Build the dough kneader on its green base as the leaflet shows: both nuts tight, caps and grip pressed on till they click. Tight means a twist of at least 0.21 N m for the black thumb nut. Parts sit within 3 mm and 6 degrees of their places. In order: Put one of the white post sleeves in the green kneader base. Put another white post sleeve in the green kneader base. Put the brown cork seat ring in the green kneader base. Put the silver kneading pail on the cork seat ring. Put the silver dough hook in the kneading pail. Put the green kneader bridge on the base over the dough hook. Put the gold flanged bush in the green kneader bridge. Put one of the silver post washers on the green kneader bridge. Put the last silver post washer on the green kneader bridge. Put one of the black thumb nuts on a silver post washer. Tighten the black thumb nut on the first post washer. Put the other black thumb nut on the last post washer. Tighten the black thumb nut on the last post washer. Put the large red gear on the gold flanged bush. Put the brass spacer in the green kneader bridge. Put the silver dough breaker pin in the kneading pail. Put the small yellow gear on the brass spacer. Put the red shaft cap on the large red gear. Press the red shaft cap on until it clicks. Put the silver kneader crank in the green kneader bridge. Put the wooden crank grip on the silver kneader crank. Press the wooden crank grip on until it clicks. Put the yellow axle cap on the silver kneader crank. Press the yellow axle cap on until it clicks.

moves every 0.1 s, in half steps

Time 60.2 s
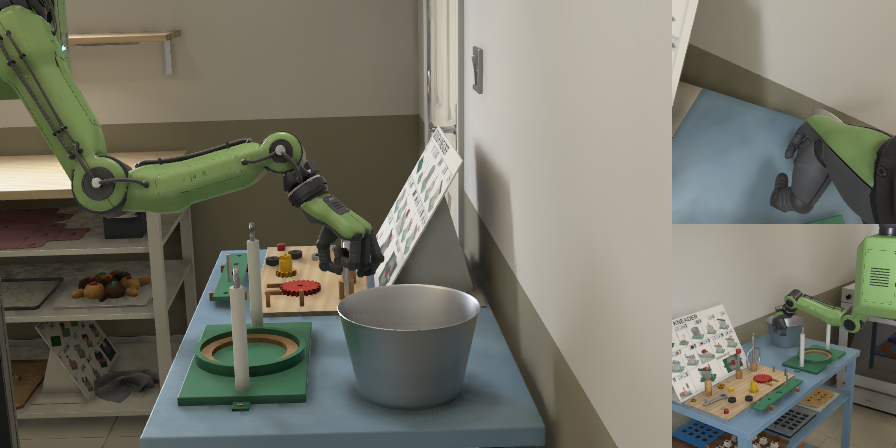C514 R503613626500600500588500453014t517526607i517567608m506544574r490541566e407575634

hold
hold
hold
hold
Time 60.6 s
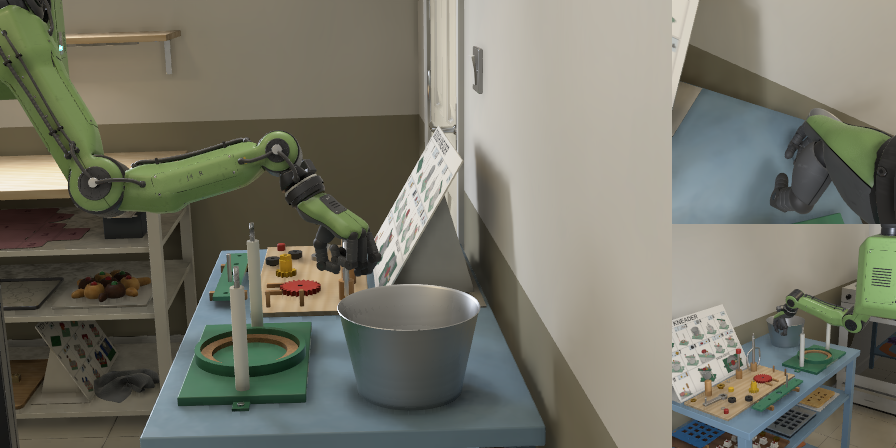C514 R502613626500600500588500453014t517526607i517567608m506544574r490541566e407575634

R497498501
hold
hold
hold
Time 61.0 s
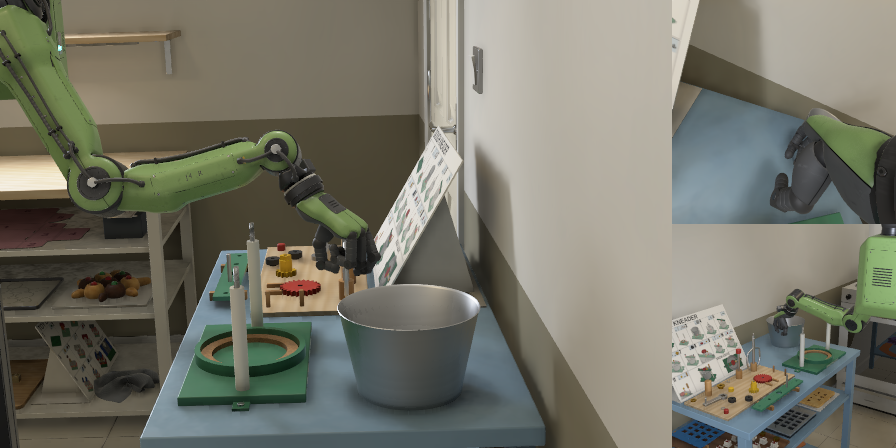C514 R502613626500600500588500453014t517526607i517567608m506544574r490541566e407575634

Rt500499501i499502502m500500501
Rt501493510i499510512m499501514r500499506
Rt500479517i500525517m498514535r499503529
Rt499468515i502533513m498545547r497531552
